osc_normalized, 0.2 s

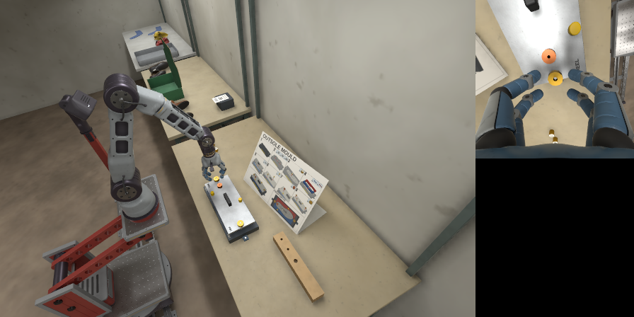R 686 -19 112, 2 0 -100, -97 24 -2, 42, tips 18 -29 147, 18 29 147, -18 29 147, -18 -29 147. Base. Camera 539 -878 1035, 22 68 -69, 91 -41 -11

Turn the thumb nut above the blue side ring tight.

[0.000, 0.001, -0.019, 0.018, 0.007, 0.002, 0.40, 0.000, 0.028, 0.000, 0.000, -0.020, 0.000, 0.000, -0.015, 0.001, 0.000, 0.026, 0.000, 0.000, 0.000, 0.000]
